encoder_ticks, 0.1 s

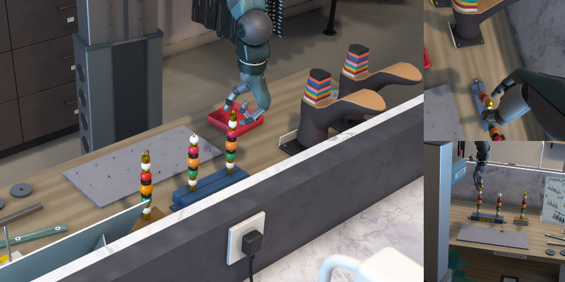R joints 1 75 61 44 -42, 636 -20 198, -46 -39 -80, 60 52 -60, 20, tips 15 22 125, 15 71 125, 7 43 74. Torso joints 936. Base. Camera 1838 -828 1048, -72 44 -54, 50 86 4
2058,2905,2737,2551,1573,20,15,22,125,15,71,125,7,43,74,936,0,0,2048

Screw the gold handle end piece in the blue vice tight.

2040,2882,2786,2524,1257,20,15,22,125,15,71,126,7,43,74,936,0,0,2048
